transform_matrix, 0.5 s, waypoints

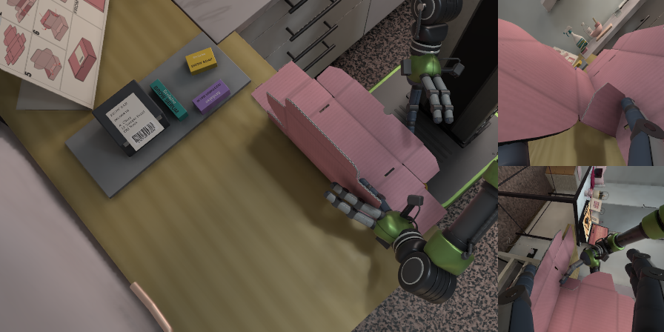R 296 81 960, 64 74 -19, -4 28 96, 126, tips 0 -77 145, 12 74 147, -12 74 147. L 502 80 952, 3 -99 -14, -61 9 -79, 126, tips 0 70 147, 12 -74 147, -12 -74 147. Base. Camera 773 222 1996, -13 -29 -95, -76 65 -9
right matrix: -0.765 -0.044 0.643 0.296 0.608 0.282 0.742 0.081 -0.214 0.958 -0.189 0.960; gripper: 0.126; thumb: 0.000 -0.077 0.145; index: 0.012 0.074 0.147; middle: -0.012 0.074 0.147
left matrix: -0.795 -0.606 0.028 0.502 -0.104 0.090 -0.990 0.080 0.598 -0.790 -0.135 0.952; gripper: 0.126; thumb: 0.000 0.070 0.147; index: 0.012 -0.074 0.147; middle: -0.012 -0.074 0.147
base: 0.000 0.000 0.000

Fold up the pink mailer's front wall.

right matrix: -0.796 0.093 0.598 0.351 0.577 0.416 0.703 0.090 -0.183 0.905 -0.384 1.004; thumb: 0.000 -0.073 0.146
left matrix: -0.816 -0.576 0.038 0.499 -0.118 0.101 -0.988 0.079 0.565 -0.811 -0.151 0.941; thumb: 0.000 0.104 0.127
